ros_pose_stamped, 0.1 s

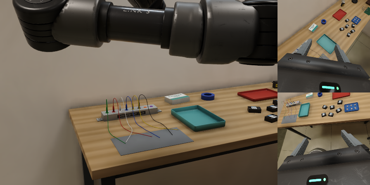R 413 -40 236, 34 68 -65, 86 -51 -7, 110. L 349 533 292, 75 -6 -65, -17 -98 -10, 76. Camera -477 211 391, 85 45 -28, 46 -89 -2
right_pose: {position: {x: 0.4132, y: -0.0401, z: 0.2362}, orientation: {x: -0.796, y: -0.438, z: -0.346, w: 0.235}}
right_gripper: {position: 0.1100}
left_pose: {position: {x: 0.3492, y: 0.5330, z: 0.2923}, orientation: {x: -0.904, y: 0.099, z: -0.416, w: 0.011}}
left_gripper: {position: 0.0758}

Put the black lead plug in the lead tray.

right_pose: {position: {x: 0.4132, y: -0.0401, z: 0.2361}, orientation: {x: -0.796, y: -0.438, z: -0.346, w: 0.235}}
left_pose: {position: {x: 0.3577, y: 0.5543, z: 0.2655}, orientation: {x: -0.912, y: 0.019, z: -0.408, w: 0.034}}
left_gripper: {position: 0.0648}
